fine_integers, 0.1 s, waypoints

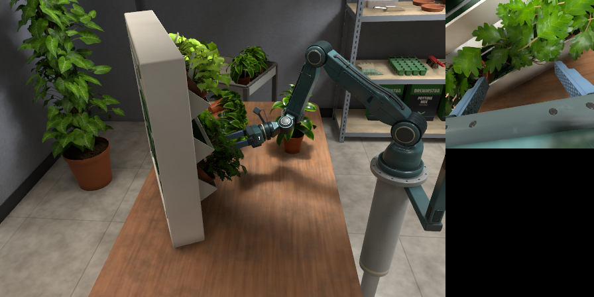R 578 -100 177, 94 26 -20, 21 -95 -24, 106. Camera 428 1042 878, 13 -84 -53, -99 -12 -5
57830,-10028,17735,-22133,-271,-17467,10602

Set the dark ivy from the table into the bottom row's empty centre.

56705,-10346,18074,-22394,65,-17191,10602
